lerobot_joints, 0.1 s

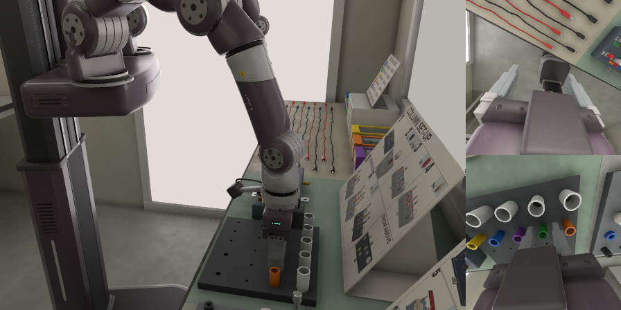R joints 34 53 44 59 0 24 -18, 414 -423 823, 0 0 -100, -28 -96 0, 36. L joints 5 31 25 98 0 26 -5, 444 219 984, 0 0 -100, 0 -100 0, 94. Torso joints 814. Base. Camera 294 -1039 1297, 5 92 -38, 100 -6 -1
{"right_j1.pos": 33.6, "right_j2.pos": 52.6, "right_j3.pos": 44.3, "right_j4.pos": 59.1, "right_j5.pos": 0.3, "right_j6.pos": 23.8, "right_j7.pos": -17.9, "right_grip.pos": 38, "left_j1.pos": 4.6, "left_j2.pos": 30.7, "left_j3.pos": 25.0, "left_j4.pos": 97.9, "left_j5.pos": 0.0, "left_j6.pos": 26.4, "left_j7.pos": -4.6, "left_grip.pos": 100, "t1.pos": 814.2, "forward.pos": 0.0, "left.pos": 0.0, "turn_left.pos": 0.0}

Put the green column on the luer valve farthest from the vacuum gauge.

{"right_j1.pos": 33.5, "right_j2.pos": 52.1, "right_j3.pos": 44.6, "right_j4.pos": 59.4, "right_j5.pos": -0.2, "right_j6.pos": 23.3, "right_j7.pos": -17.2, "right_grip.pos": 16, "left_j1.pos": 4.6, "left_j2.pos": 30.7, "left_j3.pos": 25.0, "left_j4.pos": 97.8, "left_j5.pos": 0.0, "left_j6.pos": 26.5, "left_j7.pos": -4.6, "left_grip.pos": 100, "t1.pos": 814.2, "forward.pos": 0.0, "left.pos": 0.0, "turn_left.pos": 0.0}
